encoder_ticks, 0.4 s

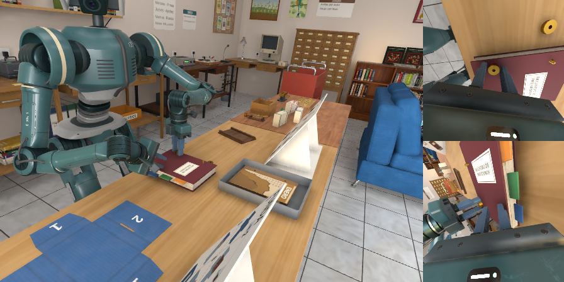R joints 6 20 -15 111 -107 85 29, 373 -58 58, 1 83 -56, 0 -56 -83, 19. L joints 56 27 -76 114 -118 100 150, 352 64 50, -1 0 -100, 94 -35 -1, 31. Torso joints 399. Base. Camera 896 -668 493, -44 81 -40, 86 50 8
2121,2274,1881,3310,829,3011,2378,19,2682,2360,1189,3349,702,3183,3755,31,399,0,0,2048

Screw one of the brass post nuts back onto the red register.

2120,2274,1878,3307,824,3011,2376,20,2685,2360,1187,3349,703,3181,3743,20,399,0,0,2048
